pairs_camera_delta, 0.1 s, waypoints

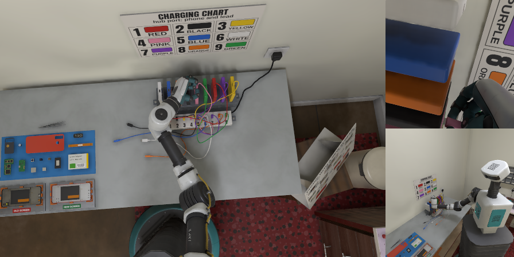R 27 -161 1142, 86 -12 50, -17 -98 5, 1, tips 16 36 105, 19 58 109, 6 44 65, -10 42 58, -21 41 52. Base. Camera 2091, -1 -17 -99

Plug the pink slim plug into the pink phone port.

position x=+1 y=+1 z=+1 rotation rx=-0.6 ry=-0.1 rz=+0.0 grip=-1 thumb thumb_x=+2 thumb_y=+3 thumb_z=-1 index index_x=+1 index_y=-4 index_z=-2 middle middle_x=+0 middle_y=+0 middle_z=+2 ring ring_x=+0 ring_y=+0 ring_z=+3 little little_x=+1 little_y=+0 little_z=+3 | base forward=+0 left=+0 turn_left=+0.0
